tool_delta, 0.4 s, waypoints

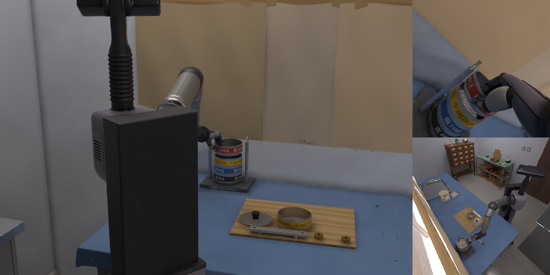R 39 624 2063, 28 90 33, 61 -43 66, 0, tips 13 34 104, 17 48 105, 3 43 104, -11 42 102. Base. Camera 800, 0 27 96, 100 0 0

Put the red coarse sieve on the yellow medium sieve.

R500498505499500501500t499516494i501492497m500497498r501498498 B501500501
